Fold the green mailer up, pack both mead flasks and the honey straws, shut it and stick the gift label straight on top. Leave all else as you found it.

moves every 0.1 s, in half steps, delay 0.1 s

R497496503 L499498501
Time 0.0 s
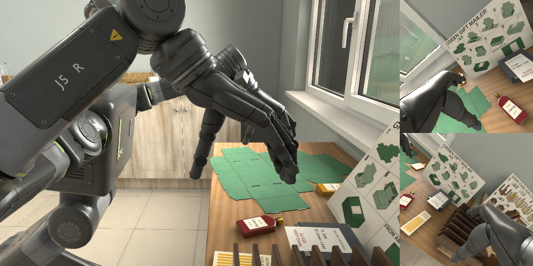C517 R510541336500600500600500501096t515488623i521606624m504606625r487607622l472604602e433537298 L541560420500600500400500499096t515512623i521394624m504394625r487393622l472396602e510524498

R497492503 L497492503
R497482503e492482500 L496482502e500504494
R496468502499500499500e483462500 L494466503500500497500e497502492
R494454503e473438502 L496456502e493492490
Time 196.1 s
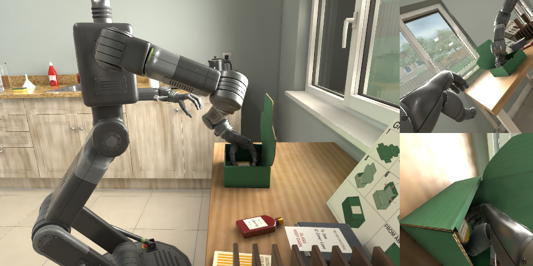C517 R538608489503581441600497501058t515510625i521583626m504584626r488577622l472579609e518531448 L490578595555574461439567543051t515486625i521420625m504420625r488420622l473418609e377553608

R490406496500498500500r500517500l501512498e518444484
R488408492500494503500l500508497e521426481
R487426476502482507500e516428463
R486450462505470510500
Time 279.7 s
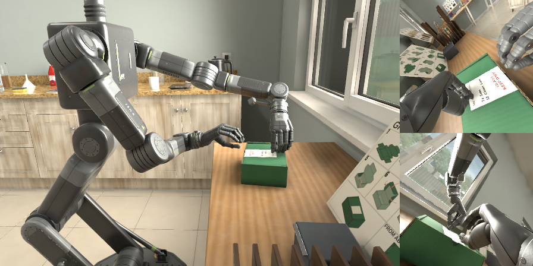C517 R533587496586544475542410488016t514531624i521562625m504563625r488563621l472565610e459572437 L565593489499600494516506599000t514453617i524455624m503453623r488450622l472447609e503529538

hold
R503500500
Lm499495503
hold
R500500500
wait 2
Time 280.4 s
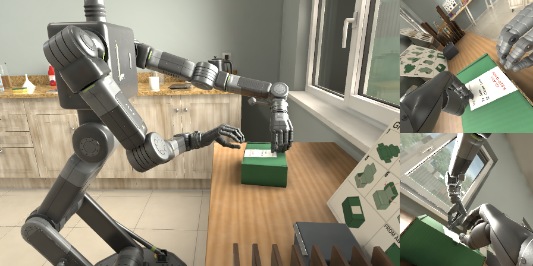C517 R534588496586544475542410488017t515531625i521562625m504563625r488563621l472565610e459572437 L565593489499600494516506599000t514453617i524455624m503453623r488450622l472447609e503529538

L499508501500498494500
L497504500498498487500
L496502502495500482500
L494500500494500480500
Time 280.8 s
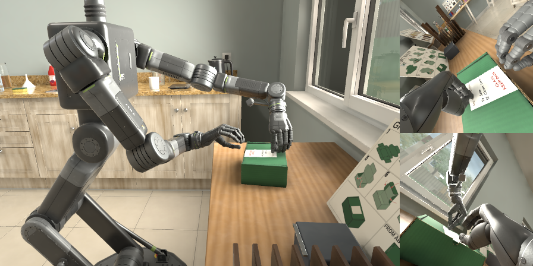C517 R534588496586544475542410488017t515531625i521562625m504563625r488563621l472565610e459572437 L566593489505600494516506599000t514453617i524455624m503453624r488450622l472447609e502531543

L494500500497500486500
L497500500
hold
hold
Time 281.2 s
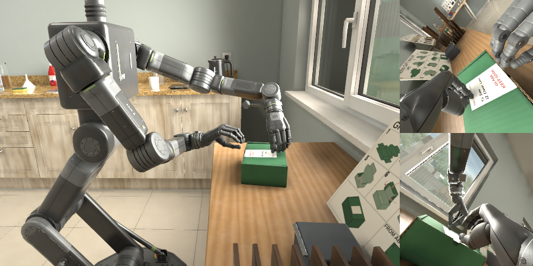C517 R534588496586544475542410488017t515531625i521562625m504563625r488563621l472565610e459572437 L565593489513599492516506598000t514453617i524454624m503453624r488450622l472447609e500534552

hold
L500500500
L501500499
L504500498
L507500498
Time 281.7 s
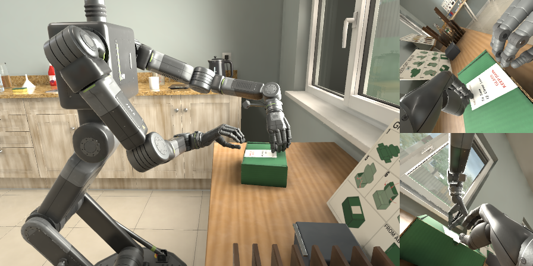C517 R534588496586544475542410488017t515531625i521562625m504563625r488563621l472565610e459572437 L566593489513599492516506598000t514453617i524454624m503453624r488450622l472447609e500534551

L508498500
L508500500
L507500498
L507500498
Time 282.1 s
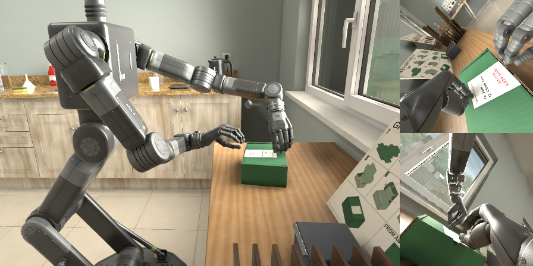C517 R534588496586544475542410488017t515531625i521562625m504563625r488563621l472565610e459572437 L568593489512599491516507598000t514453617i524454624m503453624r488450622l472447609e501533549

L508498500
L508498500
hold
hold
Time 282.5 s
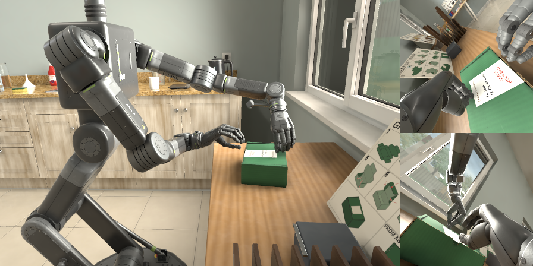C517 R534588496586544475542410488017t515531625i521562625m504563625r488563621l472565610e459572437 L570593488512599491516506598000t514453617i524454624m503453624r488450622l472447609e502532545

Lm500496502
hold
R496494493t500497500i500503500m500503500r499503500l500503500
R483476462t500492500i500508500m500508500r499509500l500508500 L497492500m499497502
R468456429t500486500i500514500m500514500r500514500l500512500 L496484502500500503500
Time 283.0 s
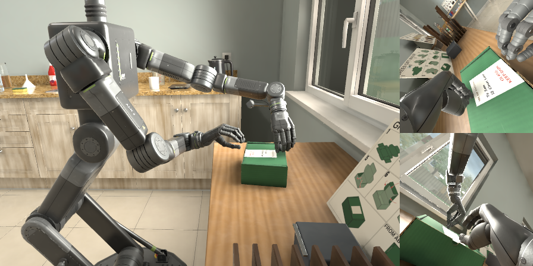C517 R533587495586544475542410488019t515530625i521564625m504564625r488564621l472567610e459572437 L570593489513599492516506598000t514453617i524454624m503452624r488450622l472447609e502532546

R459448406500496506500t500483500i500517500m500517500r500515500l500515500e491498384 L485482513505500515500
R460450399500490508500t500482500i500518500m500518500r500517500l500518499e489488372 L474486525508500527500
R469456396500482514500l501513499e485474359 L465498528506500520500t496507502m500497501
R473462395502476518500e478460349 L464508524
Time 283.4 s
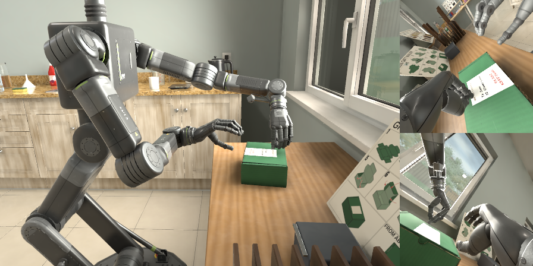C517 R526577473585550481549413491062t515508625i521586625m504586625r487586622l472589609e456570407 L565590493500600495515505599000t514453617i524453624m503453624r488450622l472447609e502530547

R476464397502472521500r500503500e472440347 L474516516
R476466400501470523500e466420350 L487518505
R477466399502470524500e458398353 L497514497
R479468397502470524500e447380361 L499508499
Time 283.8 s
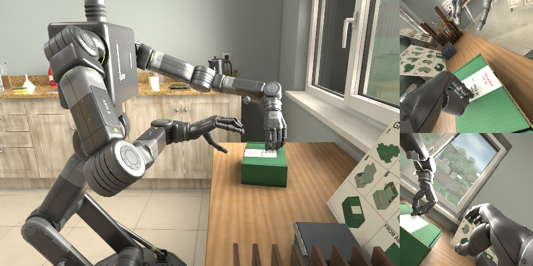C517 R522571455579562496562421501067t515506625i521588625m504588625r487589622l473590609e452560383 L562593495500600495515505599000t514453617i524454624m503453623r488450622l472447609e501533552

R480468399502470524500e434364374 L497496500
R482468406501472523500e425360396 L497484497t496507502
R486478442500484514500e449406441 L494480480
R492490479502494504500e478462479 L489482462
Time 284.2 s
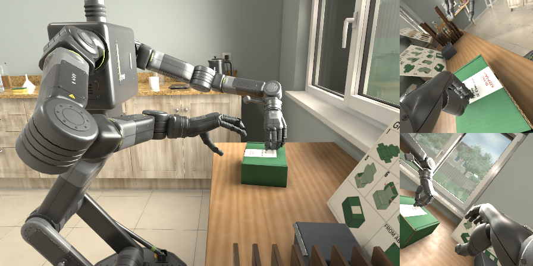C517 R518565436566574511573433514067t515506625i521588625m504588625r487589622l473590609e440533357 L561592494499600495515505599000t514453617i524453625m503452624r488450622l472447609e501533552

Re497496497 L485496452
L486506454
L489516471
L494518489
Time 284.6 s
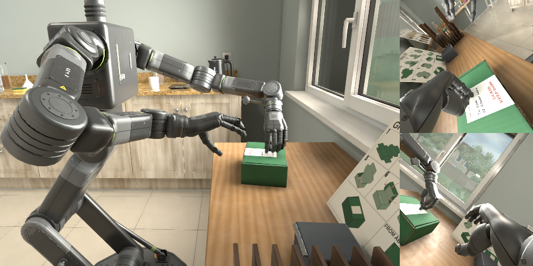C517 R517565435566574513573433514067t515506625i521588625m504588625r487589622l473590609e437529354 L559592484499600495516505599000t514454617i525451625m503453624r488450622l472447609e501533549

L499514501
hold
L499496504
L497486506
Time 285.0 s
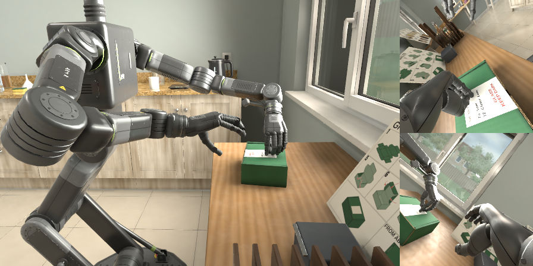C517 R517565435566574513573433514067t515506625i521588625m504588625r487589622l473590609e437529354 L559593484500600495515505599000t514454617i525451625m503453624r488450622l472447609e501534547

L486480517
L471482530
R497496503 L461496541m500498501
L463504539499500501500t496506502
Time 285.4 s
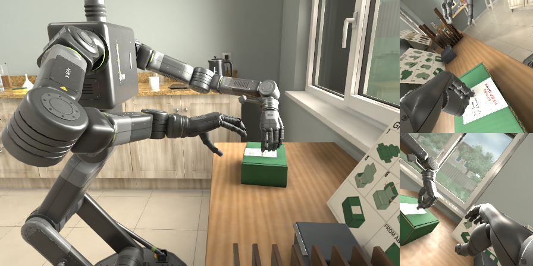C517 R517565435566574513573433514067t515506625i521588625m504588625r487589622l473590609e437529354 L555590487500600495515505599000t514454617i525450626m503453624r488450622l472447609e500535554

L477506525
hold
L497498500t495517503i501495501m500497501
Lt495514503
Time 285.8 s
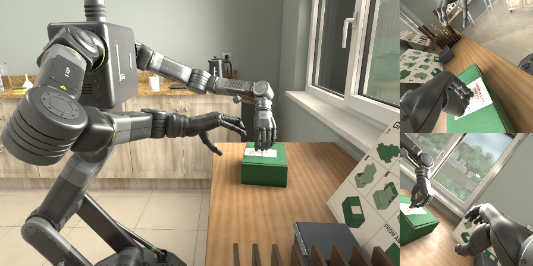C517 R517565435566574513573433514067t515506625i521588625m504588625r487589622l473590609e437529354 L551591491499600495515505599000t514457618i525450626m504452624r488450622l472447609e497537562

Lt496513503i500496501m500497501
Lt500504502i499497501
Lt502501502i499498501
R496496504 L502500504i499499500
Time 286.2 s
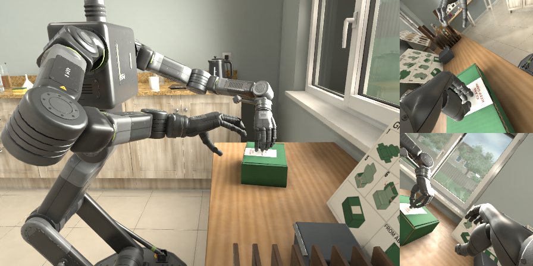C517 R517565435566574513573433514067t515506625i521588625m504588625r487589622l473590609e437529354 L551591491499600495515505599005t510469621i524448626m504449625r488450622l472447609e497537562

R494496506 Lt502498501
Lt502498501i499501500
Lt502498501i499501500
Lt502498501
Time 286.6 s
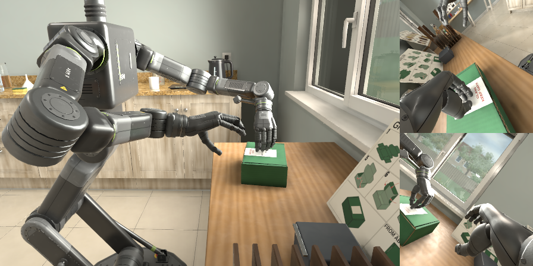C517 R517565435566574513573433514067t515506625i521588625m504588625r487589622l473590609e437529354 L551592492499600495515505599004t513468623i523448626m504449625r488450622l472447609e497537561

L497498503t501497501i499501500
L497500503
L497512503t501497501
L499520501t501496501i499500500
